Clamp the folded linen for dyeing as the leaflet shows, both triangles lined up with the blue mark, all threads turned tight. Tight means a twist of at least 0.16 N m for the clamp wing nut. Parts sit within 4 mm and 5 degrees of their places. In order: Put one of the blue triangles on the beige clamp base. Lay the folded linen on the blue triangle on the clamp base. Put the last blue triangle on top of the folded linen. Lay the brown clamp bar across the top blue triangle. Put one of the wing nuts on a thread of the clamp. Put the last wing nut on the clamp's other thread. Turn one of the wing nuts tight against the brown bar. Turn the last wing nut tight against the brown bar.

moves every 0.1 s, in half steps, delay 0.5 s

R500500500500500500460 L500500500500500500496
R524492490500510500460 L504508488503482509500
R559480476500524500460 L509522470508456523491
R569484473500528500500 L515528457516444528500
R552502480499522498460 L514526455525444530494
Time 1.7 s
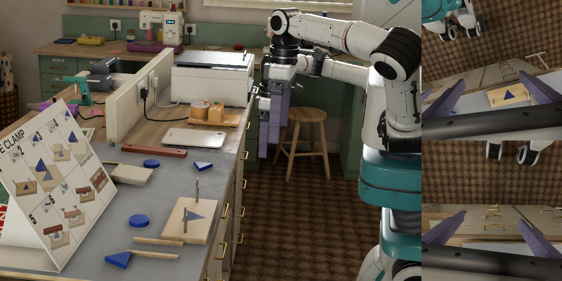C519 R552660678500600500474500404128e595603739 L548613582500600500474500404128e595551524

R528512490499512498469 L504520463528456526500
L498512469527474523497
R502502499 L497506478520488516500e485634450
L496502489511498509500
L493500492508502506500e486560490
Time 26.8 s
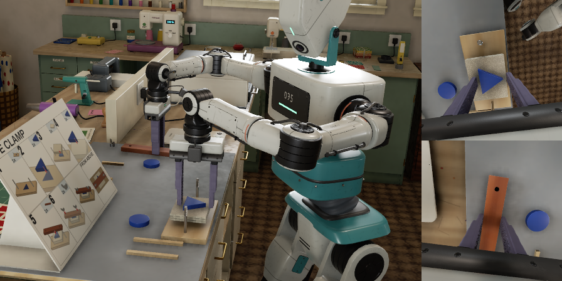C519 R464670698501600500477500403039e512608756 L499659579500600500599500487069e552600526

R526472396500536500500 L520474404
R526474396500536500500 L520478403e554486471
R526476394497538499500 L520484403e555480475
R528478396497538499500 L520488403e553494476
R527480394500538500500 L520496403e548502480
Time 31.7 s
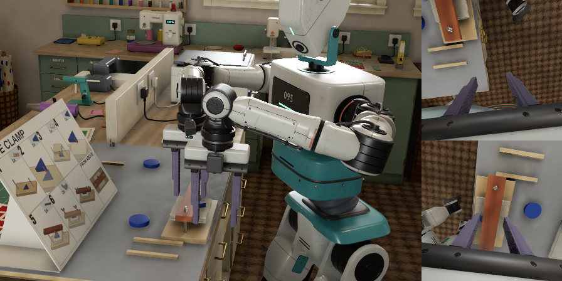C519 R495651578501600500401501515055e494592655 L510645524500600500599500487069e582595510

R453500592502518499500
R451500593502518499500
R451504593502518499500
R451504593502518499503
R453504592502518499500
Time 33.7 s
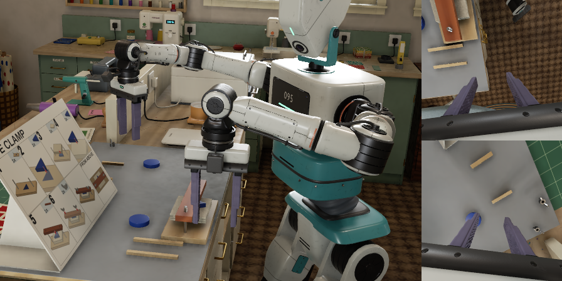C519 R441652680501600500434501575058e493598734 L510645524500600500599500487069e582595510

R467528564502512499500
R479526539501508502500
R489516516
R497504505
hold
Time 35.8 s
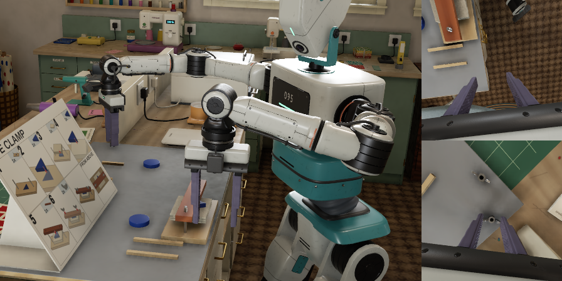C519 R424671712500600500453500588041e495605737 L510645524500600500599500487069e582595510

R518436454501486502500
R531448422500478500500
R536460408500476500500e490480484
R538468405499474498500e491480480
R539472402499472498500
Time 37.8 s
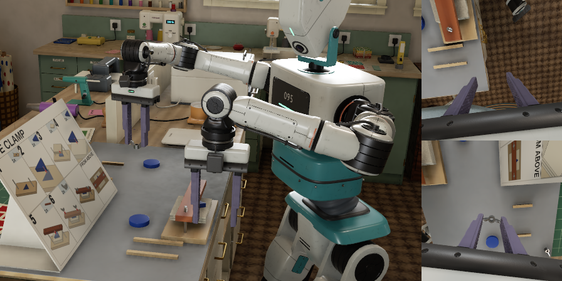C519 R456643632501600500405501531040e484591700 L510645524500600499599500487069e582595510

R540496400498474501500
R538502405499474503500
R530510427499480503500
R518516454498486501500
R508514480
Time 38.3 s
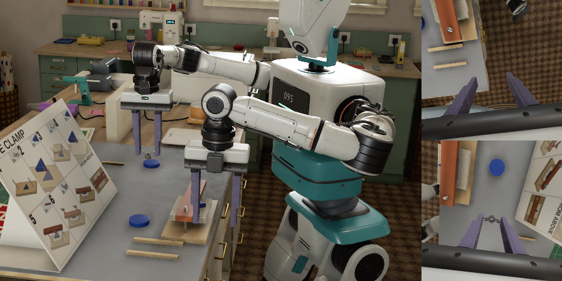C519 R468640604501600500400501504040e487588674 L510645524500600499599500487069e582595510

R501506496
hold
hold
B500500501
B500500510
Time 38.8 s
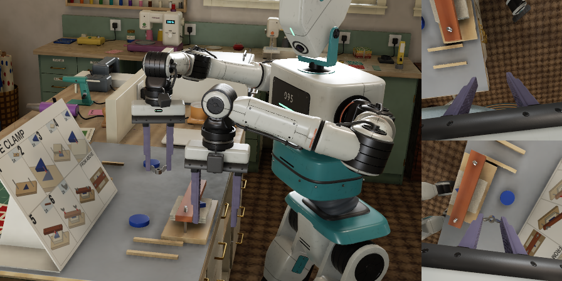C519 R475642587500600500401500488040e493589658 L510645524500600500599500487069e582595510

B500500527
R503500497 L503500497 B500500544
B500500555
B500500559
B500500556
B500500546
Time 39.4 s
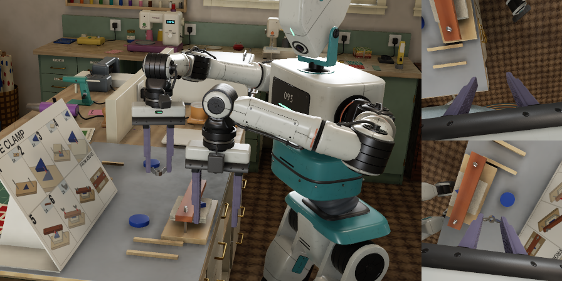C519 R475642585501600499401501486040e493589655 L513645522500600499599500489069e587595509

B500500530
hold
R497500503 L497500503
hold
hold
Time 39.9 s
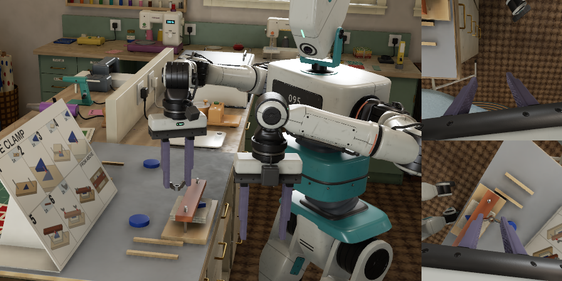C519 R491642561500600500406500466040e493589634 L540645508500600500600500510069e615595511

hold
R501510497 L500500500
R501522496500498500500
R501528496
R501524497
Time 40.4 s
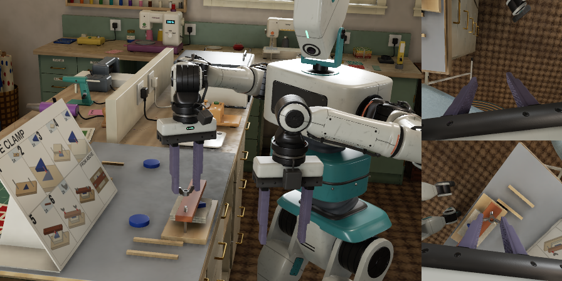C519 R493642558501600500407500463040e493589632 L544645506500600500599500513069e617595511

R502520499
R500516500
R500512500
R500510500
R500512500
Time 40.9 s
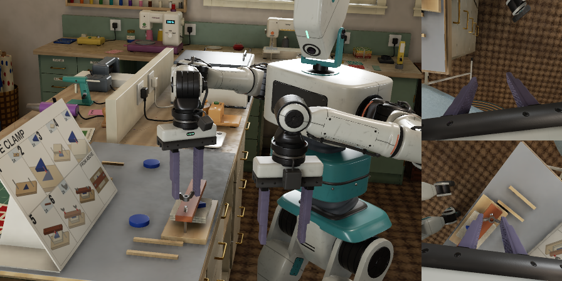C519 R493647557500600500408500462040e492592632 L544645506500600500599500513069e617595511

R500516500
hold
R499516503
hold
hold
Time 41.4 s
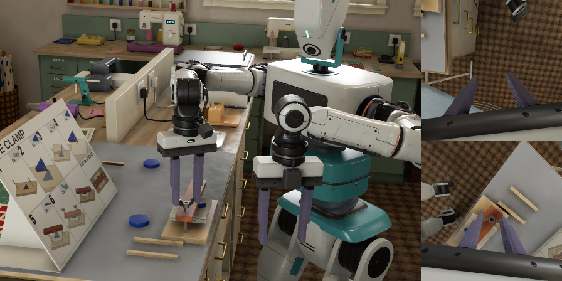C519 R494650557500600499407500462040e492593632 L544645506500600500599500513069e617595511

R497512505502544499500
R498512507504586499500
R499510504502602499500
R503504501502604499500
R503504501502604499500
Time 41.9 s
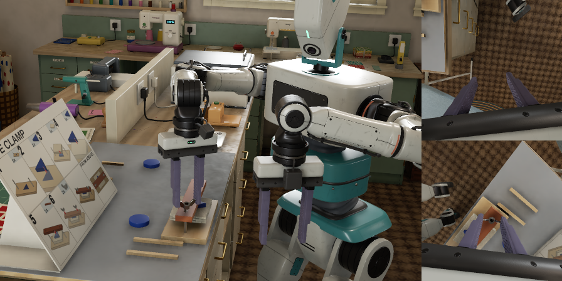C519 R494650557500600499408500462040e492593632 L544645506500600500599500513069e617595511

R502502499500602500500
R502500499499602498500
R501500497500596500530
R503500497500560500500
hold
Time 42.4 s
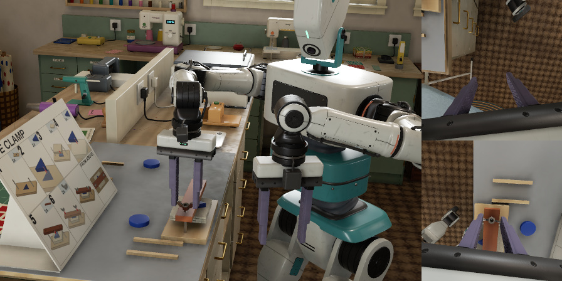C519 R493652558500600500409500541041e492593632 L544645506500600500599500513069e617595511

hold
hold
R500500500500500500500
hold
hold
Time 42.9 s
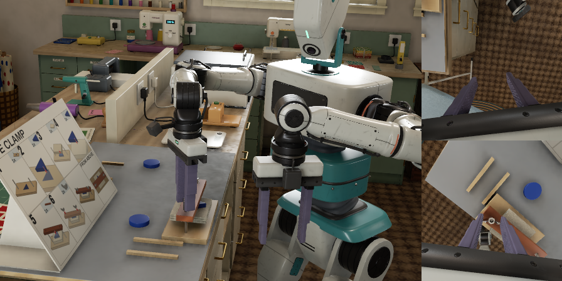C519 R493652558500600500462500592040e492593632 L544645506500600500599500513069e617595511

R496470506
R489444518
R470452548500502500500
R452474575500504500497
R442488589499506498500
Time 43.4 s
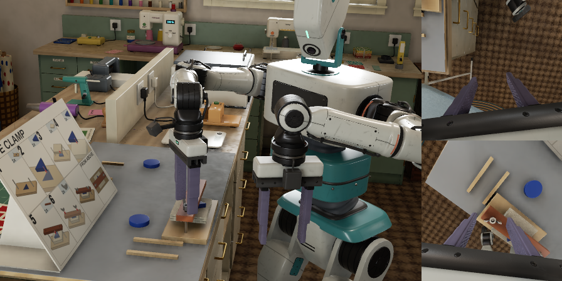C519 R494652557500600500462500592070e492593632 L544645506500600500599500513069e617595511

R443494593502506499500
R445500593502504499500
R444502591502504499500
R442504591502506499500
R442506591
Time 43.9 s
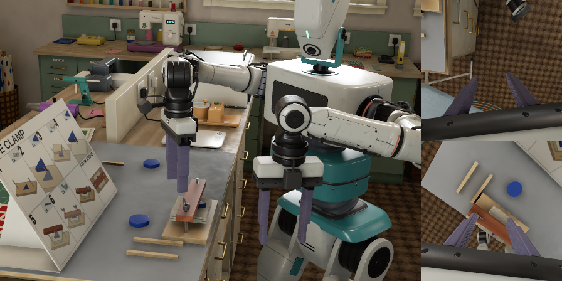C519 R484642572500600499464501593070e482588647 L544645506500600500599500513069e617595511

R445508593502504499500
R445508593502506499500
R442508591502506499497
R442508591500504500500
R444510591500504500500
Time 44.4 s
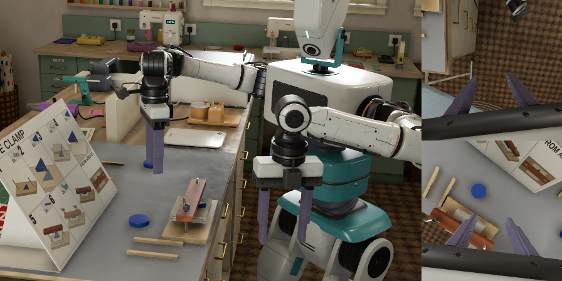C519 R468643598500600499469501595067e473590672 L544645506500600500599500513069e617595511

R444510591502506499500
R442510591502506499500
R442512591e515504563
R444512591501504502500
R444510591501506502500
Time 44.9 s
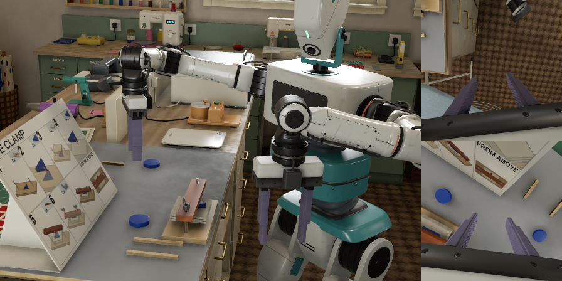C519 R453645623501600499473501596064e472594695 L544645506500600500599500513069e617595511

R442512591502506499497
R442514589502506499500
R443516589
R444518591501504502500
R444518591501506502500
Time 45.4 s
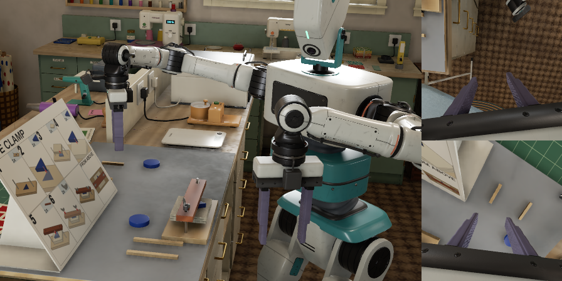C519 R437648649501600499478501597064e475597711 L544645506500600500599500513069e617595511

R443520589501506502500
R445524586501504502500
R447528586501504502500
R460528564
R475526538503502501500
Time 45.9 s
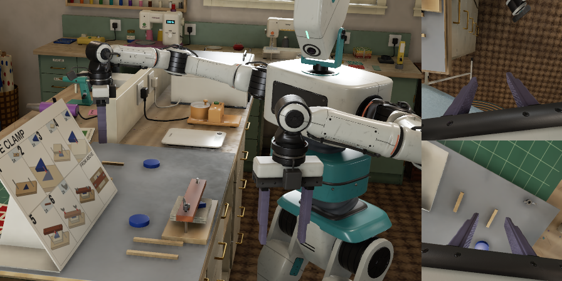C519 R421653674501600499483501598061e479600719 L544645506500600500599500513069e617595511

R489516516503502501500
hold
hold
hold
R496524501
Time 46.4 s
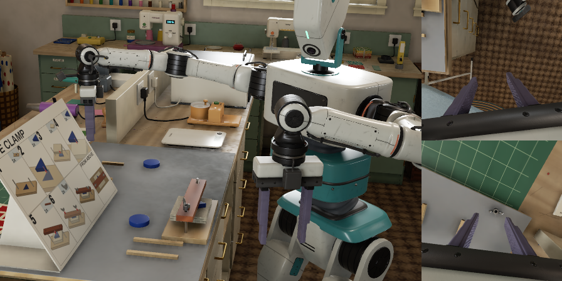C519 R409660693501600500486501599061e478602719 L544645506500600500599500513069e617595511

R494546502
R498546501
R499532498500502500472
R500520500
R500514500
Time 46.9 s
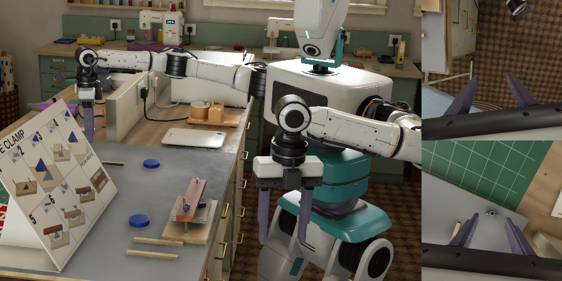C519 R409663694500600500486500599061e478603719 L544645506500600500599500513069e617595511

hold
hold
hold
hold
R500506500500498500490
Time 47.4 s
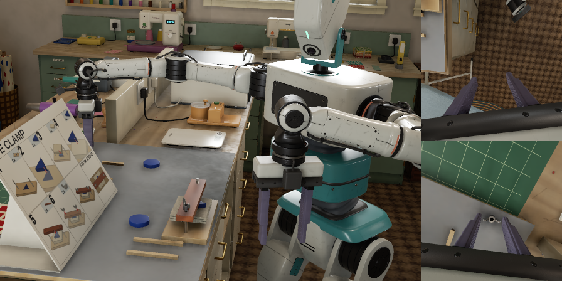C519 R408671694500600500487500599041e478606720 L544645506500600500599500513069e617595511

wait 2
R503476497e500486500 L467508539514484516486
R511446488499494498500e503474501 L433514577530466532473
R536436463500476500500e510482516 L423514591537460536500
R561444437500460500500e514488523 L423514591541462535460
R572456425500452500500 L424514593543464534500
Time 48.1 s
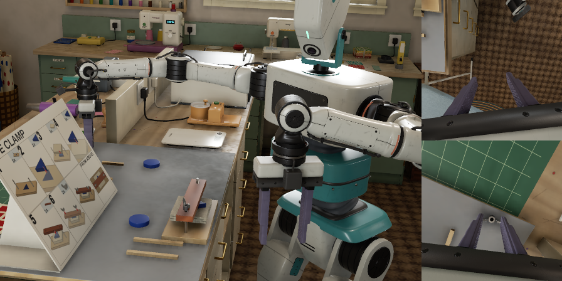C519 R408671694500600500486500599040e478606720 L544645506500600500599500513069e617595511

R577464421499450498500 L425516591546464531474
R578468419499450498500 L424514589550466530500
R580472418499448498500 L426516588551468527491e511536501
R579474416499448496500 L430522585553472524500
R579476416499448496500 L434530579549476521495
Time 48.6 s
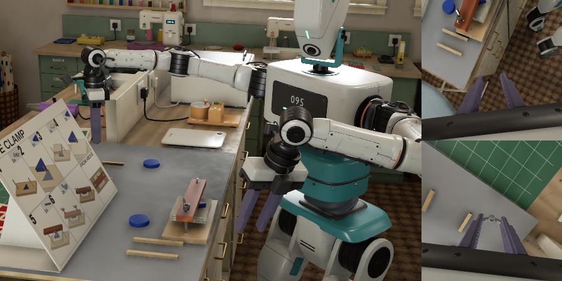C519 R420657682499600500461500592040e481601724 L525649530466590526586518549029e621603510

R579478416499446498500 L454534558537482515500
R579478416499448498500 L473532532522490509500
R580478418499448498500 L490520514510496505500
R580480418499448498500
R580482418497448499500e483476444 L500500500
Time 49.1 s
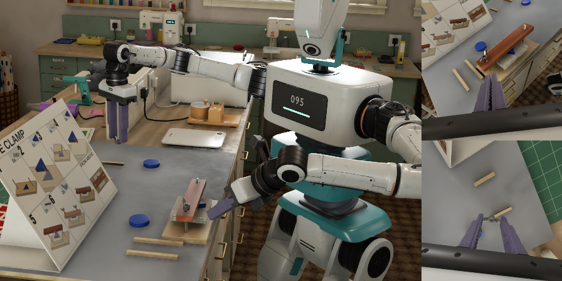C519 R441649659500600500422500563040e480599721 L505655553438561549565505576000e622615511

R579484416497448499500
R577484417499448498500
R579486416499448498500
R580488418498448501500
R580490418498448501500
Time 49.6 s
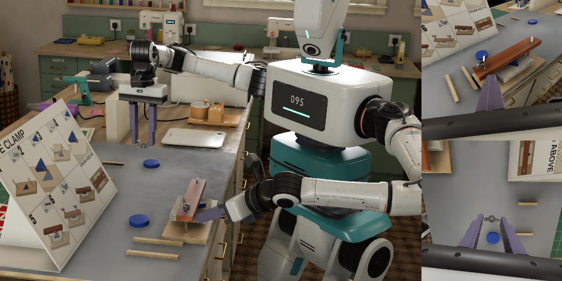C519 R463643637500600500401500517040e475595708 L502659557433553551561500579000e621620511

R579494416499448498500
R576500419499450498500
R558510440497462499500e509494434
R536516463497476499500
R516512484
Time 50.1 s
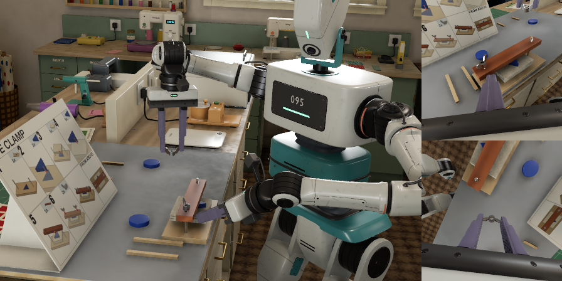C519 R485640614500600500406500467040e472590685 L502659557433553551561500579000e621620511

R505506496500498500500
hold
hold
hold
hold
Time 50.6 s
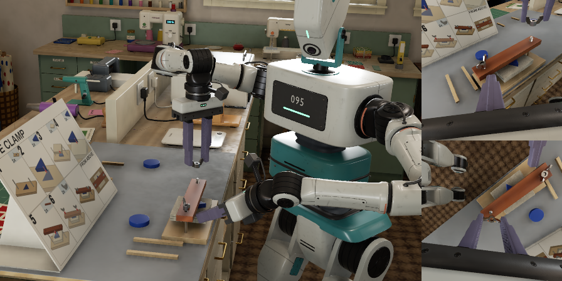C519 R499642600501600500420501440040e473589669 L502659557433553551561500579000e621619511

R498500501
R496500501
hold
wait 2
R504510501 L501524504
R507522502500502500500 L503546508
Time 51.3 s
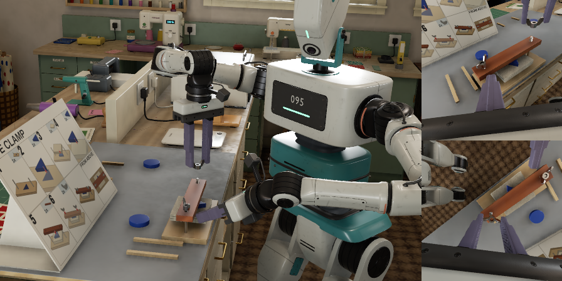C519 R499642600501600500420500440040e473589669 L502659557433553551561500579000e621619511

R505526503 L504542507500498500500
R503524501 L503524501
R503520501 L500516500
R500516500 L500516500
R499514498
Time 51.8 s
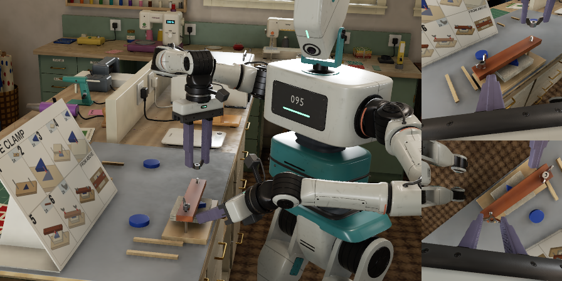C519 R499644600500600500420500440040e473590669 L502663558433553551561500579000e621622512

R499512498
R500510500
R500514500 L502514499
hold
hold
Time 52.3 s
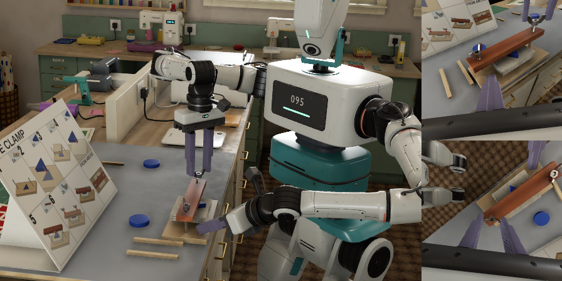C519 R500649600500600500419500441040e472593669 L502667558431552551560501580000e622623512

hold
R500506500499544498500
R502502499500588500500
R502502499500602500500
R502502499500604500500e503482503
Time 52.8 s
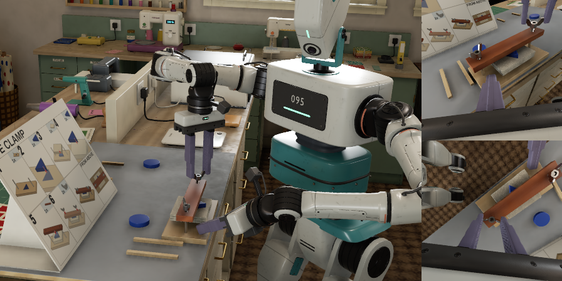C519 R500650600500600499419500441040e472594670 L502667558431552551560501580000e622623512

R502502499500604500500
R502502499502604499500
R502502499502604499500
R502502499500596500530
R502500499500560500500
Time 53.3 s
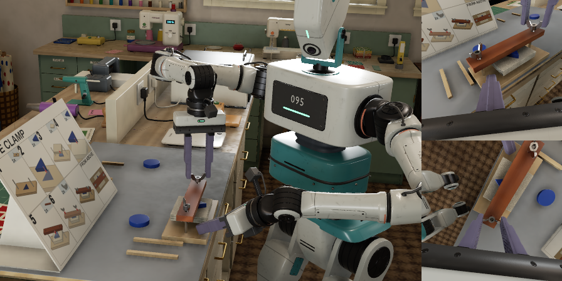C519 R499651600500600500400500498040e473592670 L502667558431552551560501580000e622624512

R502500499501522497500
hold
R499500498500500500500
hold
hold
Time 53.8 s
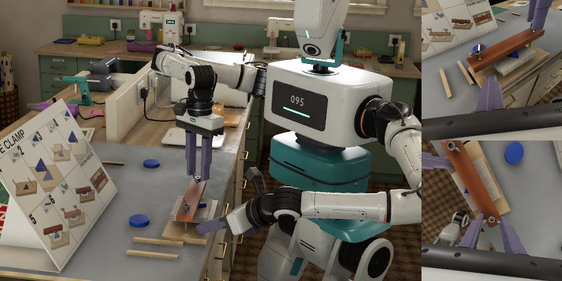C519 R499651600500600499437500578040e473589671 L502667558431552551560501580000e622624512

hold
hold
hold
R499502498
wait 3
R482512491500498500500
R465522484500496500500
R457516498
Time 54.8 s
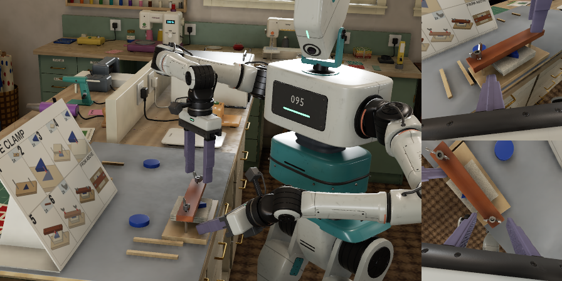C519 R500652600500600500441501581070e473589670 L502667558431552551560501580000e622624512

R455504517
R458500533
R465502539
R487502549e498494549
R512500553e499494553
R533498548
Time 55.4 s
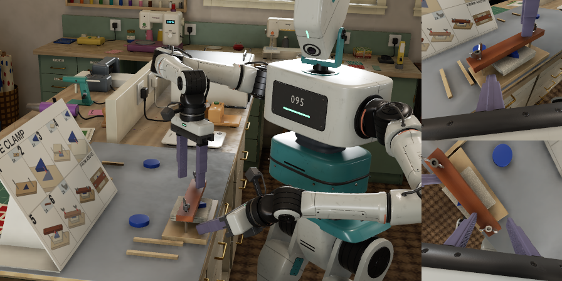C519 R493654599501600500439501579070e472591673 L502667558431552551560501580000e622624512

R546500535
R554500505
R550500473
R526500451
R495500442
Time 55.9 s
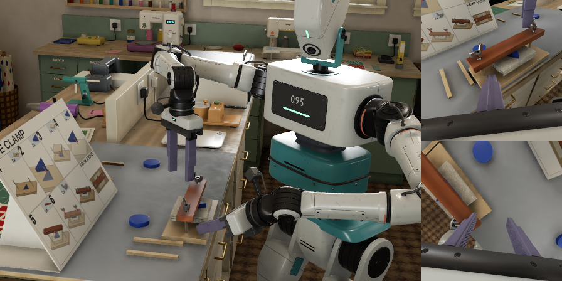C519 R489654612500600499440501580071e471591686 L502667558431552551560501580000e622624512

R469502447
R453502461
R445502493
R447502524
R469500546
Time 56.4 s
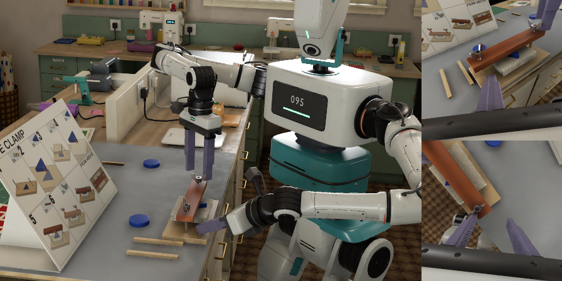C519 R499654608500600500439500580070e472590676 L502667558431552551560501580000e622624512

R498500556
R526500552
R544500538e501490529
R556500509
R553500476
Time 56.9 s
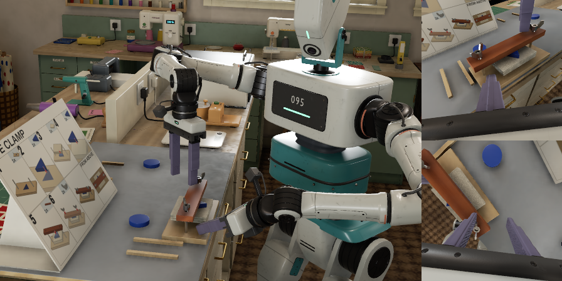C519 R488654605501600500439501580071e471592680 L502667558431552551560501580000e622624512

R529502454
R500500443
R473500446
R454502458
R443502488
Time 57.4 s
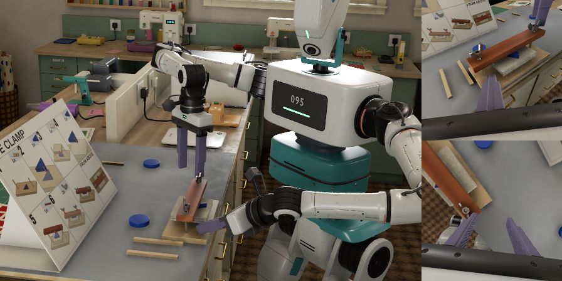C519 R497654614500600499440501580070e472590683 L502667558431552551560501580000e622624512

R444502517
R466500543
R494500557
R522500552
R542500537
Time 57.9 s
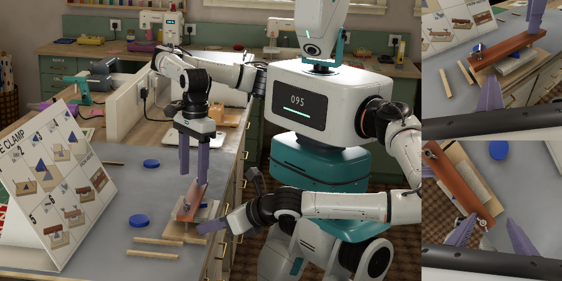C519 R493654602501600500439500579071e472591675 L502667558431552551560501580000e622623512

R554500511
R555500481
R534500457e505486446
R506500443
R476500443
